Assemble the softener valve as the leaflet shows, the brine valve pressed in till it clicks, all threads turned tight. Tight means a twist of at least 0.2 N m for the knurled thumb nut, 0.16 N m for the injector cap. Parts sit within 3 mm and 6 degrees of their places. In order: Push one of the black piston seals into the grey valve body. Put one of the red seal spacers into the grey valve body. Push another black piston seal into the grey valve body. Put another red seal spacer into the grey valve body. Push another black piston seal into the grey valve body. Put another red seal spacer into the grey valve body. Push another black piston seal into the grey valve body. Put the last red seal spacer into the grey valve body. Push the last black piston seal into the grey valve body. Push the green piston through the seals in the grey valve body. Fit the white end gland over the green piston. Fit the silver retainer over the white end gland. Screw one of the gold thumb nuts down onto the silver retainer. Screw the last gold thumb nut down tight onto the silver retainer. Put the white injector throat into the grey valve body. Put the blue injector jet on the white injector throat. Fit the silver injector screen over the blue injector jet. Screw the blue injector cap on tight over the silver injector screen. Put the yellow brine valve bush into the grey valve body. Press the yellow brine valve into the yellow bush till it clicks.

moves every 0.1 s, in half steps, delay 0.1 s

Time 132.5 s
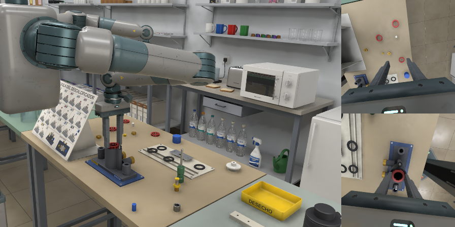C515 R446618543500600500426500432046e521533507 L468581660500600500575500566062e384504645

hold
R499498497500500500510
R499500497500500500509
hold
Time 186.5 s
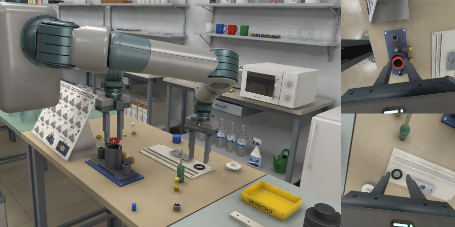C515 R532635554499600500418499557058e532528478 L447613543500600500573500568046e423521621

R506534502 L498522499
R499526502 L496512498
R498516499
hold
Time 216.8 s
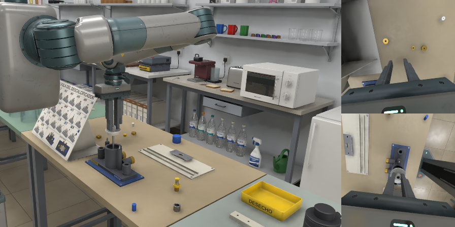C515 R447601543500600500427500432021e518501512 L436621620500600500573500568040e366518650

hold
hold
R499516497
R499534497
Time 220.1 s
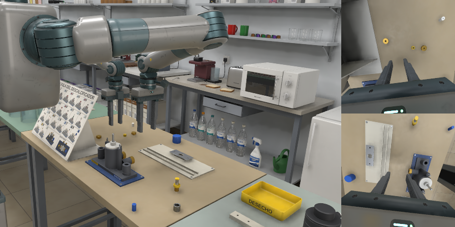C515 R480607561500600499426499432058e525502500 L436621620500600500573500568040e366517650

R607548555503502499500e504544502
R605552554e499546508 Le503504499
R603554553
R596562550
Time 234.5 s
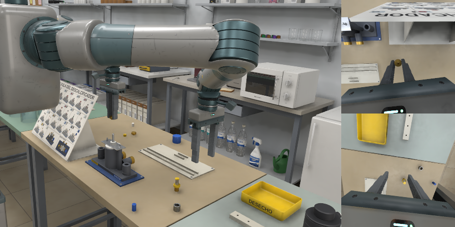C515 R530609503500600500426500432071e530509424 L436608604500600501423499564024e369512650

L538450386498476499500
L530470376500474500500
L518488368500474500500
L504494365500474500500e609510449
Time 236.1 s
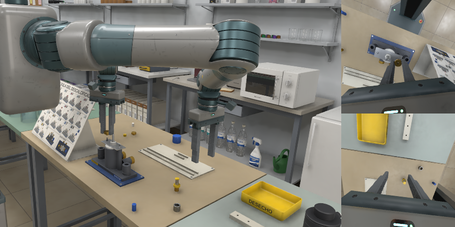C515 R530609503500600500426500432071e530509424 L439608551499600500405499532024e414517628

L497500501
L497500503
hold
L496498500
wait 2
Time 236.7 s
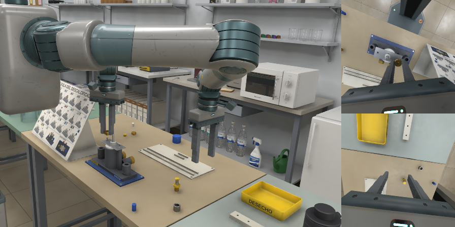C515 R530609503500600500426500432071e530509424 L439608551499600500405499532024e414517629

hold
L497512501
L497524501e500516500
L496534500e501524498
L497530501e502522496
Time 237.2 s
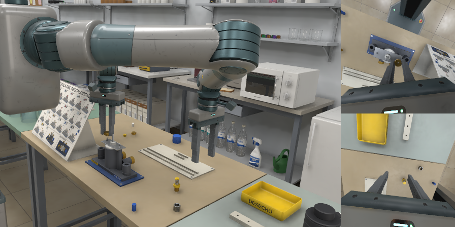C515 R530609503500600500426500432071e530509424 L439610551499600500405499532024e414518628

L498520499e501516498
Le499506502
hold
hold
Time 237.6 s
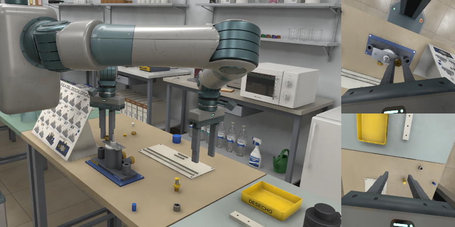C515 R530609503500600500426500432071e530509424 L439614552499600500405499533024e414521628

hold
L496502498499532497500
L496502498499566497500
L496502498500606500500e512468492
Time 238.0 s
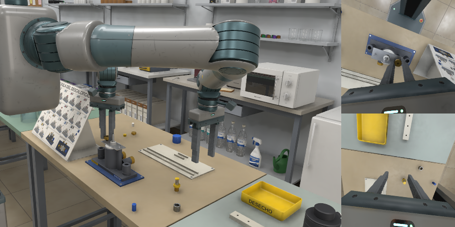C515 R530609503500600500426500432071e530509424 L439614552500600500406500535024e414521628

L496502498500630500500
L496502498500646500500e517454486
L496502498500652500500
L496502498500652500500e519450482
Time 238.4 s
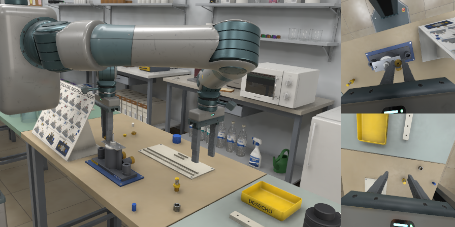C515 R530609503500600500426500432071e530509424 L439614551500600500450500587024e416515627

L496502498500652500500
L496502498500652500500e517452481
L496502500500652500500
L496502500500652500500e517454477
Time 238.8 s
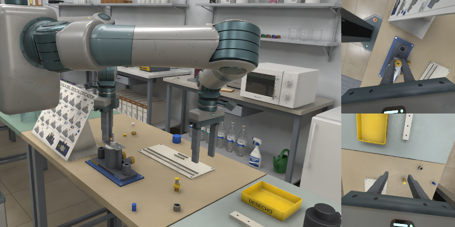C515 R530609503500600500426500432071e530509424 L439614551500600500536500593024e420507623

L496502500500652500500
L496502500500652500500e519450471
L496500500500652500500
L497500501500652500500e520452465
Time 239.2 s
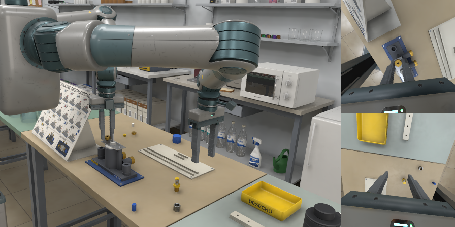C515 R530609503500600500426500432071e530509424 L439614551500600500595500531024e422499619

L497502501500652500500
L497502501500652500500e521454461
L497502501500652500500
L497500501500652500500e522452453
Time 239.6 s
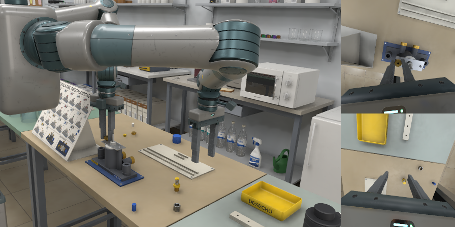C515 R530609503500600500426500432071e530509424 L439614551500600499584500446024e425491614

L498500499501650498500
L498500499501650498500e521454446
L498500499501650498500
L498500499501652498500e524452434
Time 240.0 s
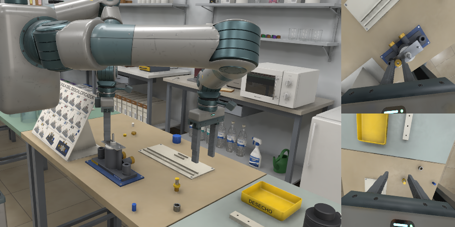C515 R530609503500600500426500432071e530508424 L439614551500600499511500401024e428483607

L498500499500648500500
L498500499500634500500e510488478
L498500499500612500500e497514512
L498500499501572498500
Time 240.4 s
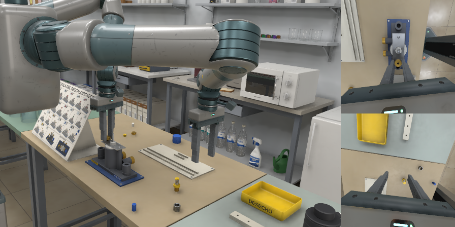C515 R530609503500600500426500432071e530508424 L439614551499600500431500427024e432475597

hold
hold
L498500499500502500500
hold
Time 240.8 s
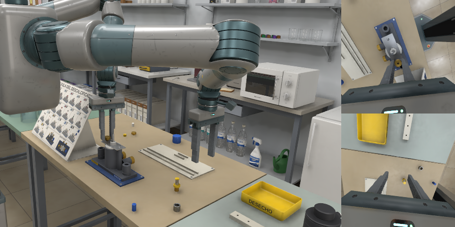C515 R530609503500600500426500432071e530509424 L439614552500600500412500453024e431477600

hold
hold
L498500499500468500510
L496498498498434499509e476556566
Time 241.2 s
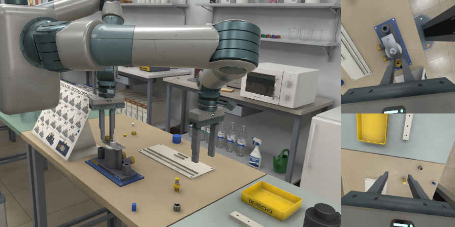C515 R530609503500600500426500432071e530509424 L439614551500600500412500453029e431477600

L496498498500394500500e461592601
L495498502500372500500
L496498505500358500500
L497498501501354498500
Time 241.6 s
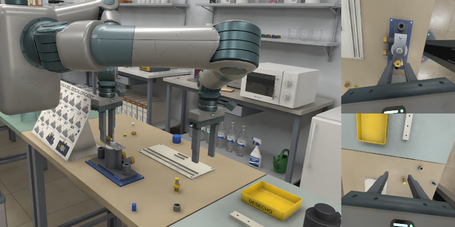C515 R530609503500600500426500432071e530509424 L439614551499600500454499411033e426489612

L497498497501354498500e483548534
L497500497500354500500
L498500499500354500500e484542528
L497500501500352500500
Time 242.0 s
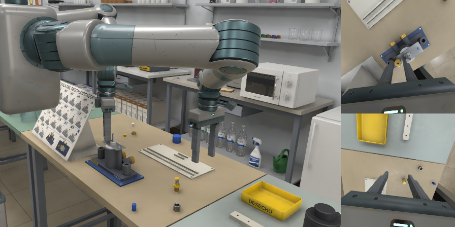C515 R530609502500600500426500432071e530508424 L439614551500600500538500407033e423497619

L497500503500352500500e483542523
L496498500500352500500
L496500500500354500500
L496498498500354500500e483544519
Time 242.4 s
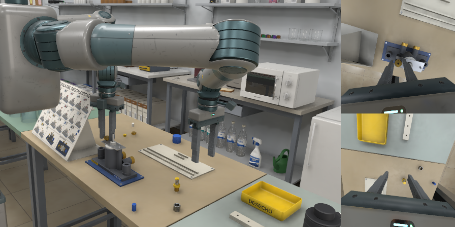C515 R530609503500600500426500432071e530508424 L439614551500600500595500469033e420505623

L498500499500354500500
L498498499500352500500
L497498501501352498500e483546514
L497498501503352499500
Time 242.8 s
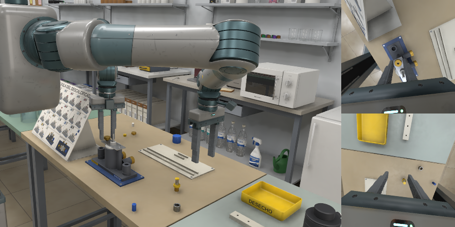C515 R530609503500600500426500432071e530508424 L439614551499600500585501553033e417513626

L496500500502354501500e486542512
L498500499500354500500
L496500498500352500500
L498498499501356498500e483546508
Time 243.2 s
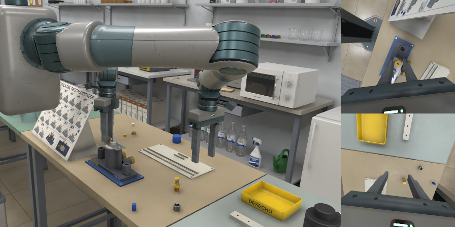C515 R530609503500600500426500432071e530509424 L439614551499600500515500599033e414521628

L496498500501370498500
L497500501500392500500
L496500500500430500500
L498500499500470500485
